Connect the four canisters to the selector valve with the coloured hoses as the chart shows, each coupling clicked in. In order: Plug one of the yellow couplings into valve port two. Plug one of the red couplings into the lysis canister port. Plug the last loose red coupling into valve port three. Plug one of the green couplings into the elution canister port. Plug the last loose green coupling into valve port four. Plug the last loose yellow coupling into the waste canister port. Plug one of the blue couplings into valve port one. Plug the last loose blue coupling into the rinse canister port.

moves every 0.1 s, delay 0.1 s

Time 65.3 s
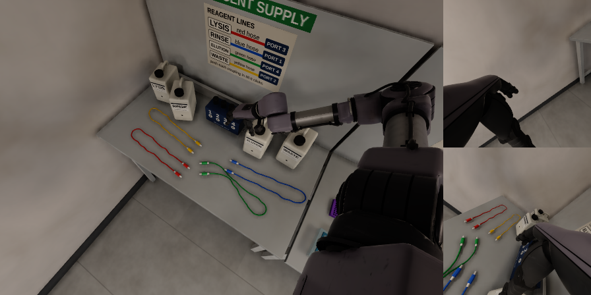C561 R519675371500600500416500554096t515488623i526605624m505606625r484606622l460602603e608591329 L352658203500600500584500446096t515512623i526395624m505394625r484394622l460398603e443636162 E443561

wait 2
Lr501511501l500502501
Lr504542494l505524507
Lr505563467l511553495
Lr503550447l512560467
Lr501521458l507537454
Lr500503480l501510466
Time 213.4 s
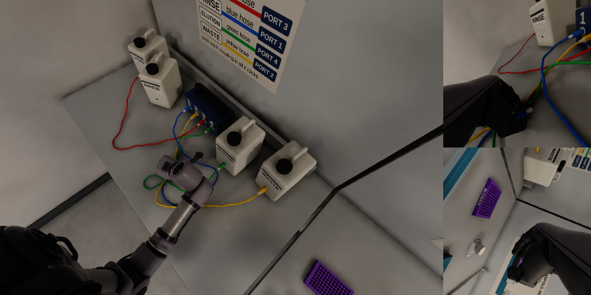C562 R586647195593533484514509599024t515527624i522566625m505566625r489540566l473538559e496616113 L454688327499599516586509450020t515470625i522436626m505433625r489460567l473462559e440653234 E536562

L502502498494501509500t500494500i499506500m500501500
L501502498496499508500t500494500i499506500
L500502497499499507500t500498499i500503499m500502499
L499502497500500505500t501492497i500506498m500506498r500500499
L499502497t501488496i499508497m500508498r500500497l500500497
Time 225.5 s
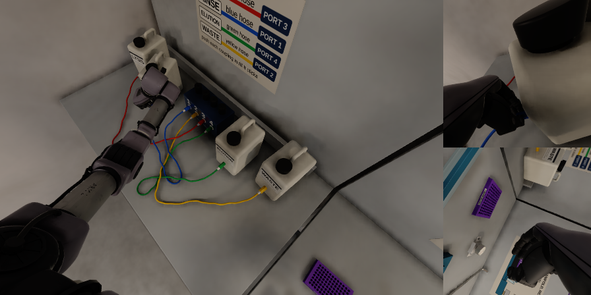C562 R586647195593533484514509599024t515527624i522566625m505566625r489540566l473538559e496616113 L422677399510598514597493479007t512466625i521445626m505444626r488457556l472460551e432626305 E536562

L502499504
L503499505
L503499505
L502499505t507464484i498520491m500518490
Lt508461481i498522490m500520488
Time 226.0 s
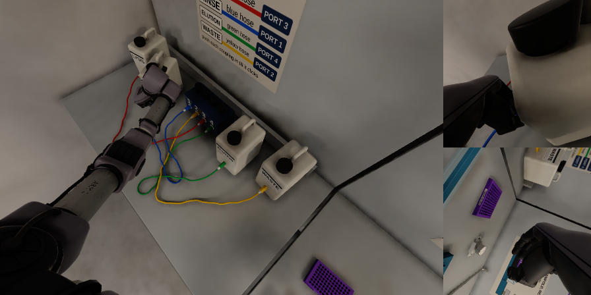C562 R586647195593533484514509599024t515527624i522566625m505566625r489540566l473538559e496616113 L423676401510599513598493479007t511467625i521445626m505444627r488457556l472460551e434624307 E536562

Lt509458478i498523489m500522487
hold
L503499503t509458479
L500499497
L497500490
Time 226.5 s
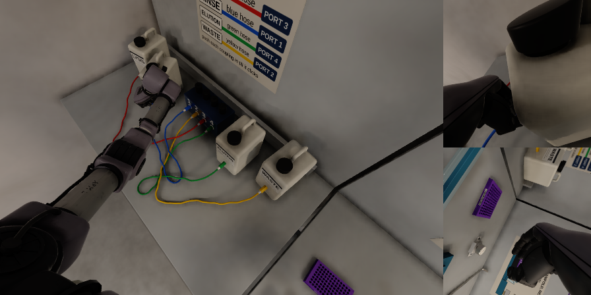C562 R586647195593533484514509599024t515527624i522566625m505566625r489540566l473538559e496616113 L422676400510598514597493479007t511466625i521446626m505444627r488457556l472460551e433626306 E536562

L493501484t509460481i498522490m500521488
L492501483t507467486i499518492m500518491
L493501483t507468487i499517493m500517491
L493500482
L494500485
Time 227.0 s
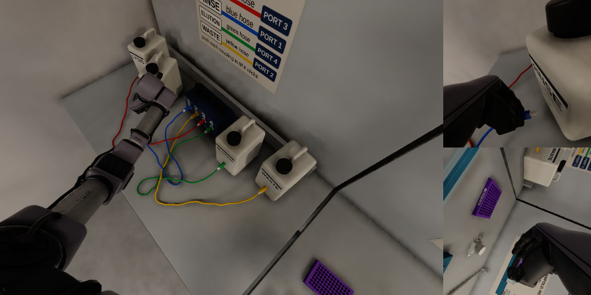C562 R586647195593533484514509599024t515527624i522566625m505566625r489540566l473538559e496616113 L419676391510598514597493479007t511466625i521446626m505443627r488457556l472460551e423632298 E536562

L496500490
L498500496
hold
L500500500499500500500
hold
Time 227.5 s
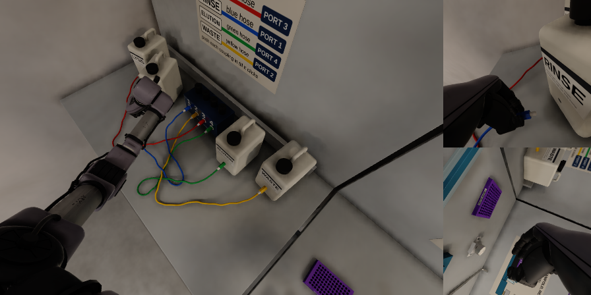C562 R586647195593533484514509599024t515527624i522566625m505566625r489540566l473538559e496616113 L418677389510599514597493479007t511467625i521446626m505443627r488457556l472460551e420633296 E536562

hold
hold
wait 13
L497505494501499503500
L494510488501498506500
L495515488501497508500
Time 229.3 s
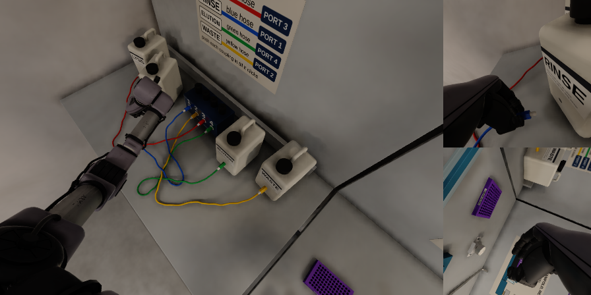C562 R586647195593533484514509599024t515527624i522566625m505566625r489540566l473538559e496616113 L417678387507599514598496480007t511467625i521446626m505443627r488457556l472460551e420635294 E536562

L497517492502497508500
L500517496501499506500
L500514498500499503500
L499510499
L499507500
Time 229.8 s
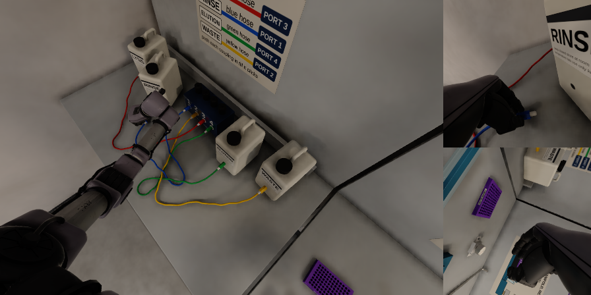C562 R586647195593533484514509599024t515527624i522566625m505566625r489540566l473538559e496616113 L415686384497599516598506483007t511466625i521446626m505443627r488457556l472460551e424637292 E536562

hold
hold
hold
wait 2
Lt507471489i499515494m500515492r500501501l500500501
Lt505484494i500503498m500506495r500502504l500501504
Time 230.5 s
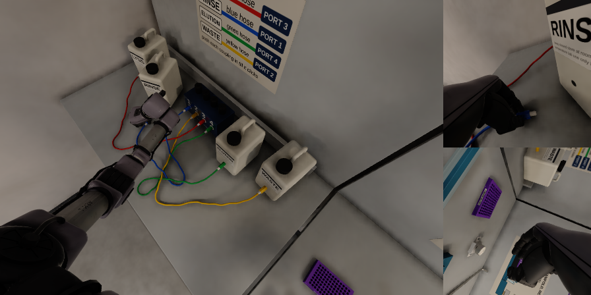C562 R586647195593533484514509599024t515527624i522566625m505566625r489540566l473538559e496616113 L415687384497599516598506483007t511466625i521446626m505443627r488457556l472460551e424637291 E536562

L500501500t504500499i501491500m500495498r500500507l501503506
Lt503506499i501489499m500491498r500502508l500501505
Lt502507500i501490499m500492499r500502507l500501505
hold
Li500499499m500499500
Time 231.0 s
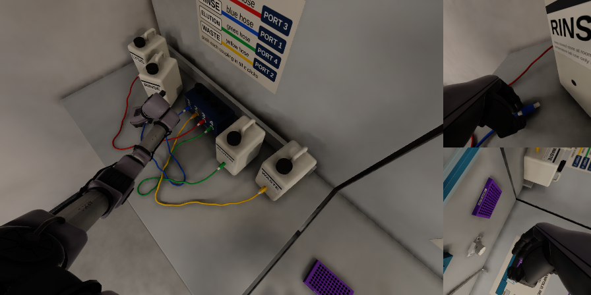C562 R586647195593533484514509599024t515527624i522566625m505566625r489540566l473538559e496616113 L415688384497599516598506483022t515471624i522434625m505434625r489460566l473462558e424637292 E536562

Li500501500
hold
hold
Lt500499500
L501501501
hold
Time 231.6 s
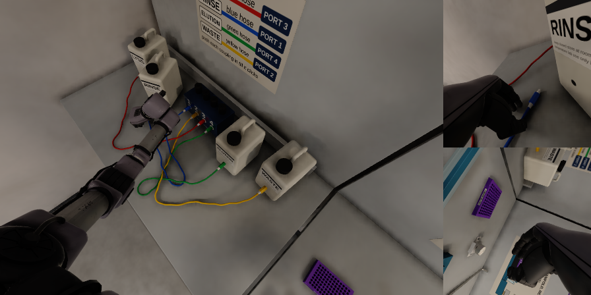C562 R586647195593533484514509599024t515527624i522566625m505566625r489540566l473538559e496616113 L415688384497599516598506483023t515472624i522434625m505434625r489460566l473462559e425637292 E536562

L500500500
hold
L500494499
L500483499
L500474496
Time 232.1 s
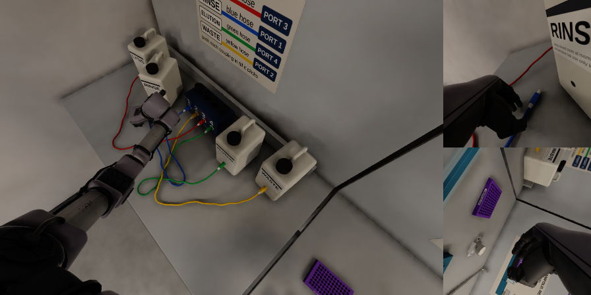C562 R586647195593533484514509599024t515527624i522566625m505566625r489540566l473538559e496616113 L415684384497599516598506483023t515472624i522434625m505434625r489460566l473462559e423637292 E536562

L500469493
L500468488
L500470483
L500476481
L500483483
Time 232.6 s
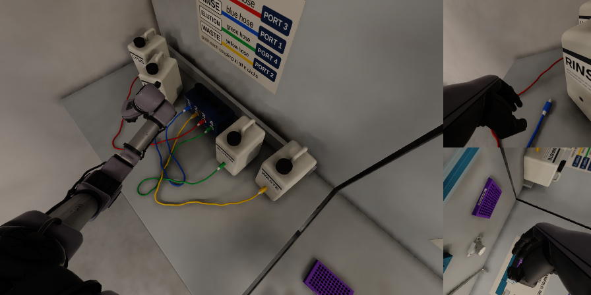C562 R586647195593533484514509599024t515527624i522566625m505566625r489540566l473538559e496616113 L415668377497599517598506483023t515472624i522434625m505434625r489460566l473462559e414637288 E536562

L500490489
L500496495
hold
hold
E499500
E488499
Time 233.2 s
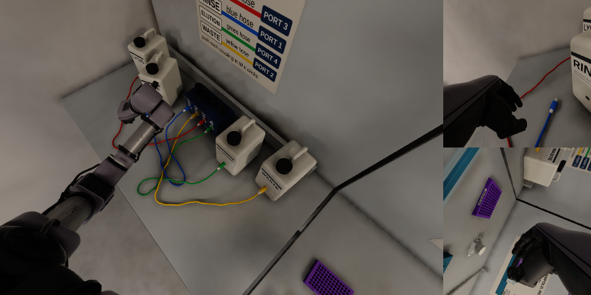C562 R586647195593533484514509599024t515527624i522566625m505566625r489540566l473538559e496616113 L415666373497599516598506483023t515472624i522434625m505434625r489460566l473462559e411636287 E536562

E469498
E443496
E416495
E390494
E368493
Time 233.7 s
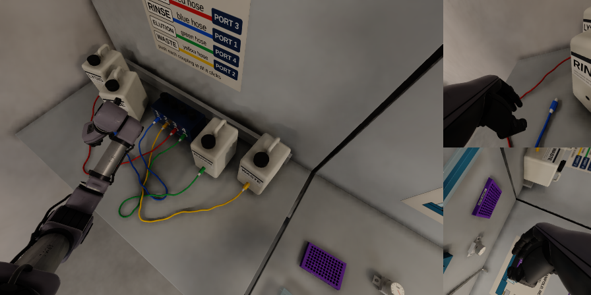C561 R594648225593533516481509598024t515527624i522566625m505566625r489540566l473538559e536617118 L374666338492599514598506517023t515472624i522434625m505434625r489460566l473462559e399637255 E517561

E351491
E339490
E330490
E330490
E334490
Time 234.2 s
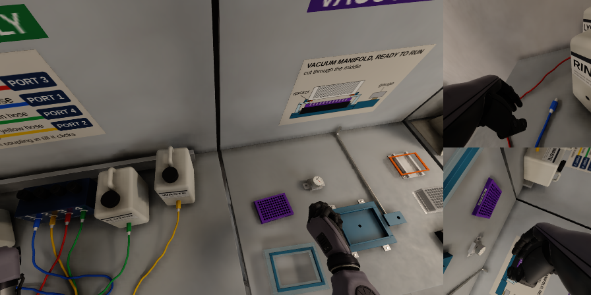C558 R567648300548533581413509548024t515527624i522566625m505566625r489540566l473538559e612618186 L339667203484599503550506586023t515472624i522434625m505434625r489460566l473462559e419638169 E467558

E344491
E359492
E379493
E403494
E432496
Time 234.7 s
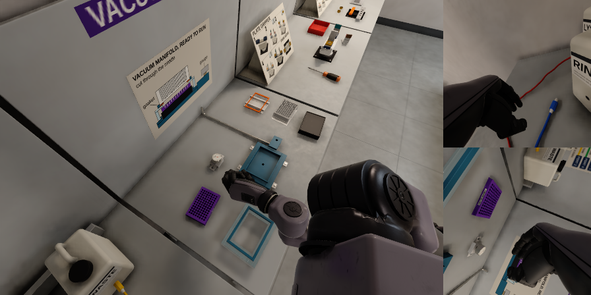C555 R503649326480533592403509476024t515527624i522566625m505566625r489540566l473538559e614618274 L403668101486599491478506597023t515472624i522434625m505434625r489460566l473462559e484638130 E424555

E461498
hold
hold
hold
hold
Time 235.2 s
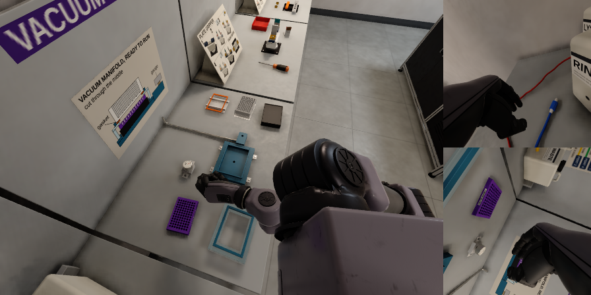C555 R490649326467533589408509463024t515527624i522566625m505566625r489540566l473538559e607618289 L421668089488599489465506594023t515472624i522434625m505434625r489460566l473462559e498639128 E416555

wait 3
B500500503
B500501509
B501502515
B501503521
B501503528
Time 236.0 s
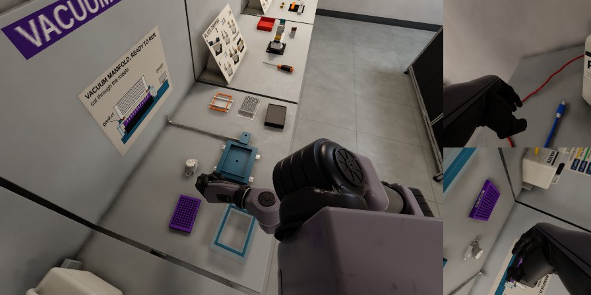C555 R490649326467533589408509463024t515527624i522566625m505566625r489540566l473538559e607618289 L421668089488599489465506594023t515472624i522434625m505434625r489460566l473462559e498639128 E416555

L500500500 B501504534
B501505539
L500500500499500500500 B501505543
L500500500 B502505549
B502506554
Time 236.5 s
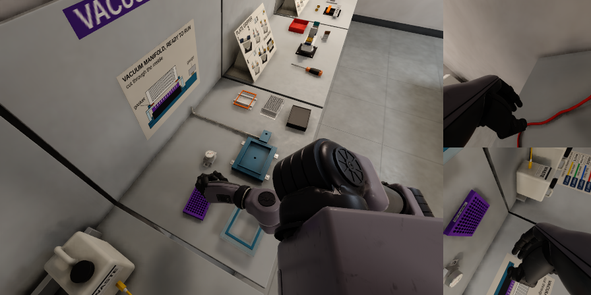C555 R491649326468533589408509463024t515527624i522566625m505566625r489540566l473538559e607618288 L421668089488599489465507594023t515472624i522434625m505434625r489460566l473462559e498639129 E416555

B502507558
B502508564
B502508567
B502508572
B502509573
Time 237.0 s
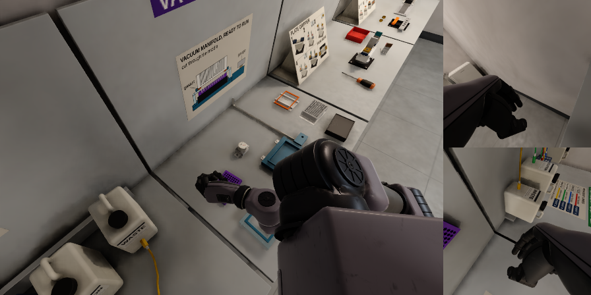C555 R490649326468533589408509463024t515527624i522566625m505566625r489540566l473538559e607619288 L421668089488599489465506594023t515472624i522434625m505434625r489460566l473462559e498639129 E416555

B502509576
B502510580
B502510582
B502510583
B502509583
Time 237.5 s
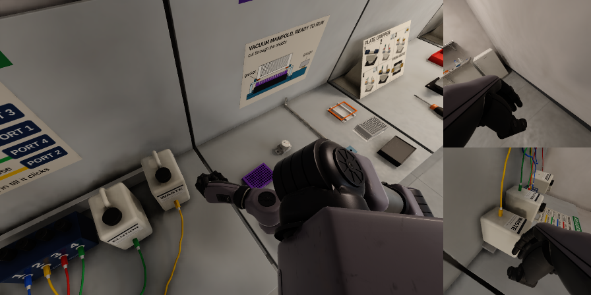C555 R490649326468533589408509463024t515527624i522566625m505566625r489540566l473538559e607619288 L421668089487599489465506594023t515472624i522434625m505434625r489460566l473462559e498639128 E416555

B502509583
B502510584
B502510583
B503510582
B503510582
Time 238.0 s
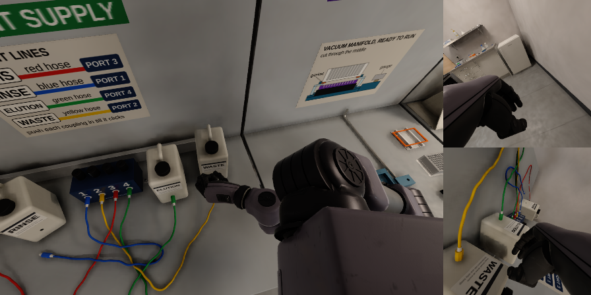C555 R491649326468533589408509463024t515527624i522566625m505566625r489540566l473538559e607619288 L421668089487599489465506594023t515472624i522434625m505434625r489460566l473462559e498639128 E416555

B502509579
B502509578
B502509575
B502509571
B502508568
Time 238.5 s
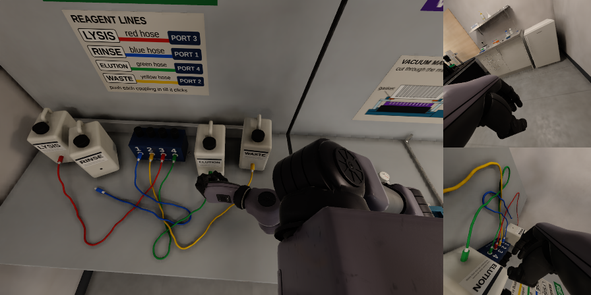C555 R490649326468533589408509463024t515527624i522566625m505566625r489540566l473538559e607619288 L421668089487599489465506594023t515472624i522434625m505434625r489460566l473462559e498639128 E416555

B502507564
B502507560
B501507554
B501506549
B501505543
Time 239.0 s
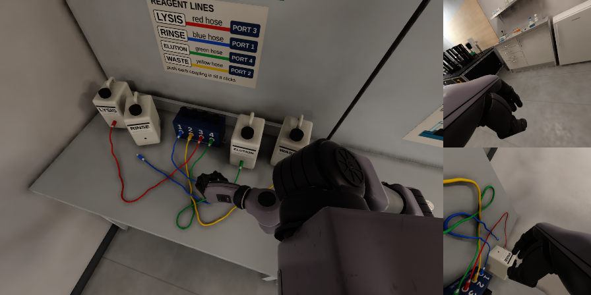C555 R491649326468533589408509463024t515527624i522566625m505566625r489540566l473538559e607619288 L421668089487599489465506594023t515472624i522434625m505434625r489460566l473462559e498639129 E416555

B502504540
B502504533
B501503527
B500502521
B500502515
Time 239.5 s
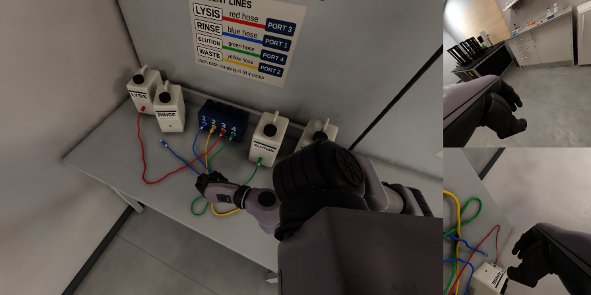C555 R491649326468533589408509463024t515527624i522566625m505566625r489540566l473538559e607618288 L421668089488599489465507594023t515472624i522434625m505434625r489460566l473462559e498639129 E416555

B500501509
hold
hold
hold
hold
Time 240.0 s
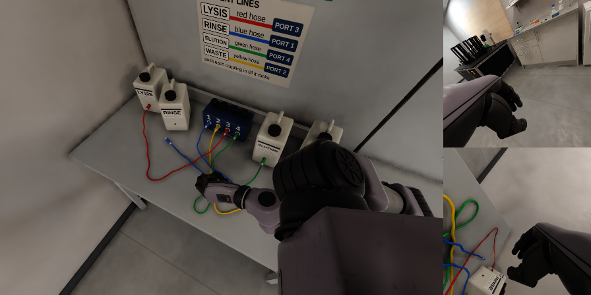C555 R490649326467533589408509463024t515527624i522566625m505566625r489540566l473538559e607618289 L421668089488599488465507594023t515472624i522434625m505434625r489460566l473462559e498639129 E416555

R499502501499501500500
R496509506495505502500
R492518512490510505500
R486525520484516508500
R481528526481521510500
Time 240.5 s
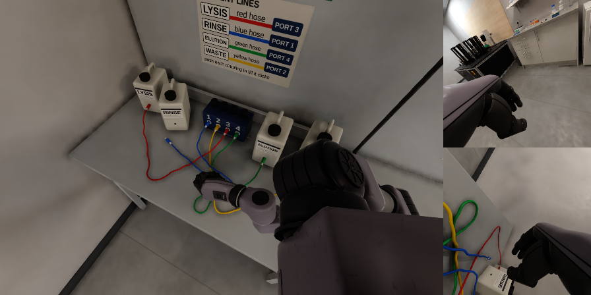C555 R487657331478544587403498476024t515527624i522566625m505566625r489540566l473538559e601626291 L421668089488599488465507594023t515472624i522434625m505434625r489460566l473462559e498639129 E416555

R478527529480524511500
R477523529480525511500
R475521530481526512500
R474519530482527513500
R474516529484527514500
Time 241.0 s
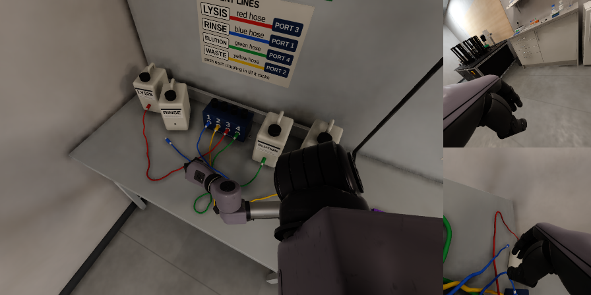C555 R475671347502571570407476527024t515527624i522566625m505566625r489540566l473538559e578643301 L421668089488599488465507594023t515472624i522434625m505434625r489460566l473462559e498639129 E416555

R473514530485528514500
R473511531486529514500
R474509531488529514500
R475507530490529515500
R475506529490530515500
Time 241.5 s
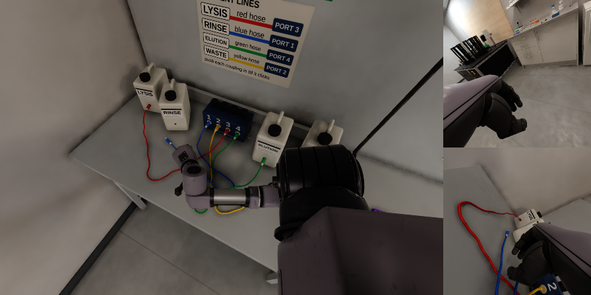C555 R462678363511589545444468576024t515527624i522566625m505566625r489540566l473538559e551650310 L421668089488599488465507594023t515472624i522434625m505434625r489460566l473462559e498639129 E416555

R476504529491530515500
R477502529492531515500
R479502527493531514500
R481501526494531514500
R482499525495532513500
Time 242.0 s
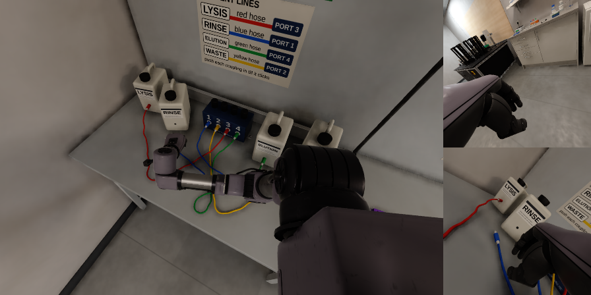C555 R449680377505597525505474597024t515527624i522566625m505566625r489540566l473538559e524648317 L421668089488599488465507594023t515472624i522434625m505434625r489460566l473462559e498639129 E416555

R484498523495532512500
R485498521496533512500
R488498519496532511500
R490498516497528509500
R493498512498523507500
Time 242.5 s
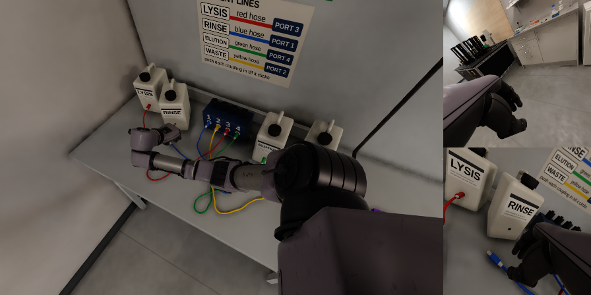C555 R442679388496599517563489577024t515527624i522566625m505566625r489540566l473538559e500638322 L421668089488599488465507594023t515472624i522434625m505434625r489460566l473462559e498639129 E416555

R496499506499514504500
R498499503499507502500
R499499501500503500500
hold
hold
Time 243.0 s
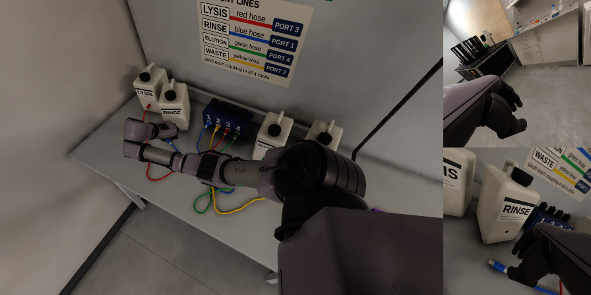C555 R440679390495599516574493567024t515527624i522566625m505566625r489540566l473538559e494634323 L421668089488599488465507594023t515472624i522434625m505434625r489460566l473462559e498639129 E416555

hold
R497508504
R494514507499499501500
R494516506
R496516505
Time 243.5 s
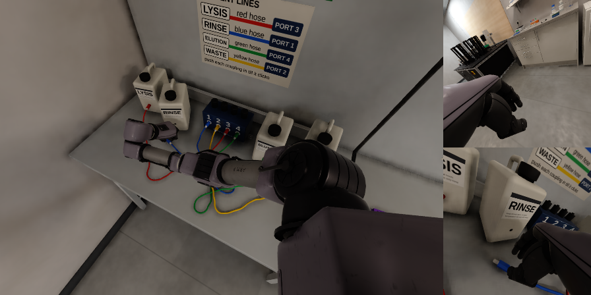C555 R439684392494599515574494567024t515527624i522566625m505566625r489540566l473538559e491632323 L421668089488599488465507594023t515472624i522434625m505434625r489460566l473462559e498639129 E416555

R498515502
R499513501
R499510501
R500507500
hold
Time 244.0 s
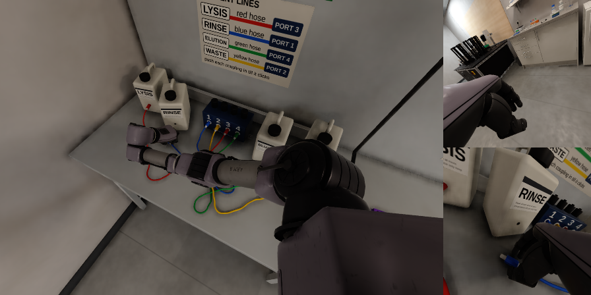C555 R438690393494599516573494568024t515527624i522566625m505566625r489540566l473538559e488631322 L421668089488599488465507594023t515472624i522434625m505434625r489460566l473462559e498639129 E416555

hold
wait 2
R500501501t500502500i500497500m500497500
Rt500504500i500495500m500495500
R500501500
Rt500504500i500495500m500495500
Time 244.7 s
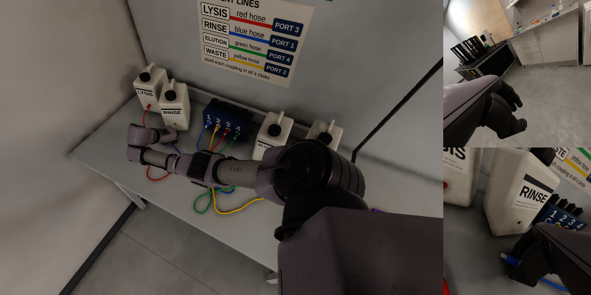C555 R438690393494599516573494568018t515530624i522563625m505562625r489540566l473538559e488631322 L421668089488599488465507594023t515472624i522434625m505434625r489460566l473462559e498639129 E416555

Rt500503500i500495500m500495500
Rt500503500i500495500m500495500
Rt500499500i500499500m500499500
Rt501514495i499493497m500495497r500500499l500500499
Rt503528488i499487494m500488493r500500497l500500497
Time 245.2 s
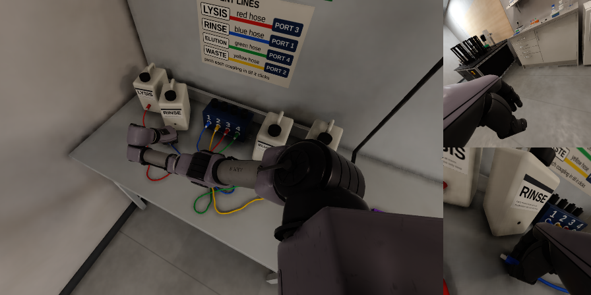C555 R438690393494599516573494568011t515532624i521558625m505558625r489540565l473538559e488631322 L421668089488599488465507594023t515472624i522434625m505434625r489460566l473462559e498639129 E416555

Rt505537482i499482492m500483491
Ri498481492r500500497l500500498
Rr500500497l500500498
Rl500500498
Ri498480491m500483491r500500497l500500498
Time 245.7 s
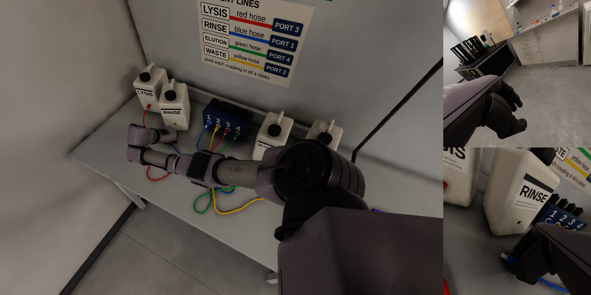C555 R438690393494599516573494568008t515534623i521558625m505557625r489540560l473538555e488631322 L421668089488599488465507594023t515472624i522434625m505434625r489460566l473462559e498639129 E416555

R500501500
Rt504534483r500501497l500501498
hold
R501493499500501500500
R502480499499503501500r500501499l500501498
R506473499497511505500
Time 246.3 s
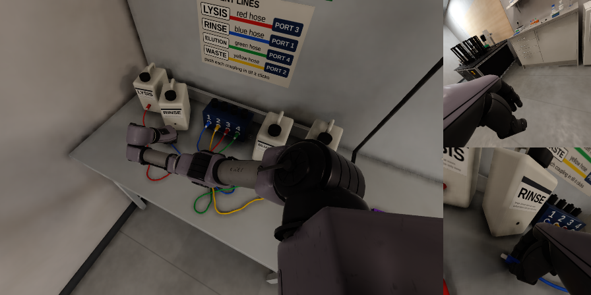C555 R438687393494599515575495566008t515534623i521558625m505558625r488541557l473539552e489631323 L421668089488599488465507594023t515472624i522434625m505434625r489460566l473462559e498639129 E416555

R511475498495523510500
R513482497493531513500
R514491497493532514500
R513496498495529513500
R511500500497525511500
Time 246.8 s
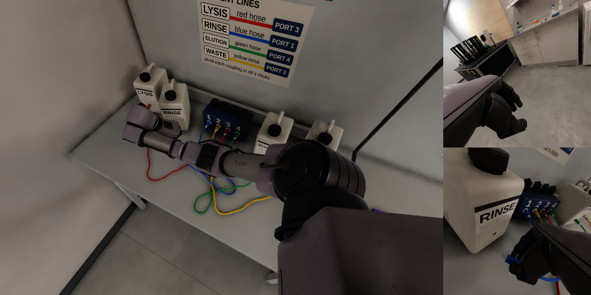C555 R444678391478597513596519521008t515534623i521558625m505558625r488542556l472539551e496630331 L421668089488599488465507594023t515472624i522434625m505434625r489460566l473462559e498639129 E416555

R507501502498518508500
R503501503499510505500
R501501503499504502500
hold
R500500500
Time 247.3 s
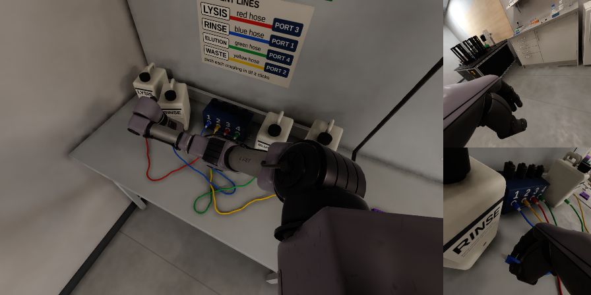C555 R446679392472595516596528503008t514534623i521558625m505558625r488542556l472539551e499629335 L421668089488599488465507594023t515472624i522434625m505434625r489460566l473462559e498639129 E416555

hold
hold
Rt506534483r500501499l500501500
hold
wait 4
R500500508500502500500
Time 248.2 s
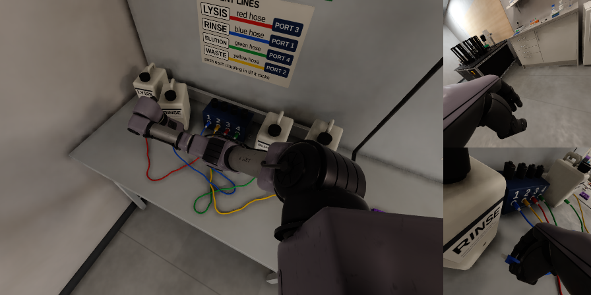C555 R446679392472595516596528503008t515534623i521558625m505558625r488543555l472540551e499629335 L421668089488599488465507594023t515472624i522434625m505434625r489460566l473462559e498639129 E416555

R500500516500504500500
R499498519500504500500
R499499518
R500500513500501500500
R500499509
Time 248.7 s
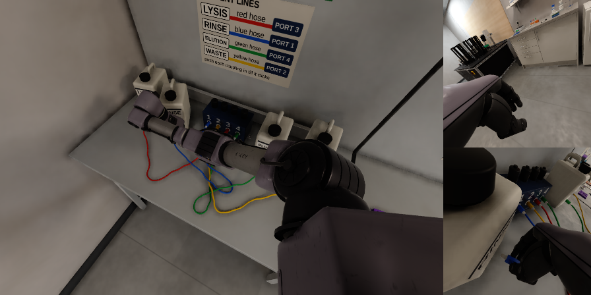C555 R446679401473595517596527498008t515534623i521558625m505558625r488543555l472540551e492622337 L421668089488599488465507594023t515472624i522434625m505434625r489460566l473462559e498639129 E416555

R500499507
R499500506
R500500505
R500499504
R500499504
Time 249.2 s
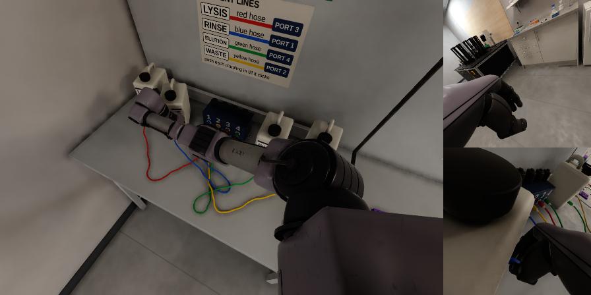C555 R446679404473595517596527498008t514534623i521558625m505558625r488543555l472540551e490619338 L421668089488599488465507594023t515472624i522434625m505434625r489460566l473462559e498639129 E416555

hold
hold
R500499503501500500500t507534484m500482490
R500499505
R500498506
